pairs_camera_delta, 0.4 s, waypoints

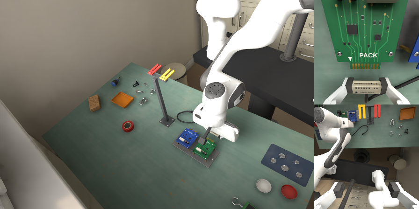R 100 -420 745, 21 73 65, -69 -37 63, 80. L 258 129 900, 21 64 74, -74 -39 55, 45. Camera 837, -21 -64 -74

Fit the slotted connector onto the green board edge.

R: position x=+0 y=+0 z=+0 | L: position x=-1 y=+2 z=+1 rotation rx=+0.0 ry=-0.2 rz=+0.2 grip=-10
